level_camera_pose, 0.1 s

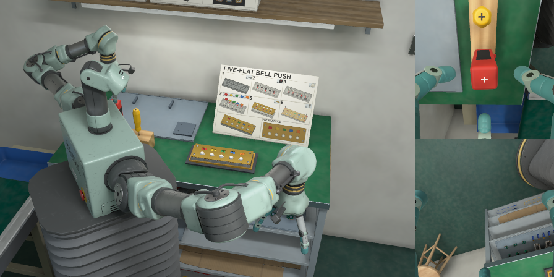R 217 977 897, 0 100 0, -47 0 88, 142, tips 0 -82 147, 71 41 147, -71 41 147. L -373 992 1621, 1 100 0, 31 0 -95, 80, tips 0 48 147, 42 -24 147, -41 -24 147. Base. Camera 1254, 0 60 80, 100 0 0
R554744474500600500453500588142t500500500i500500500m500500500 L407748655501600500531500405080t500500500i500500500m500500500 B500500500

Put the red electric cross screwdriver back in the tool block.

L407747655501600500531500405080t500500501
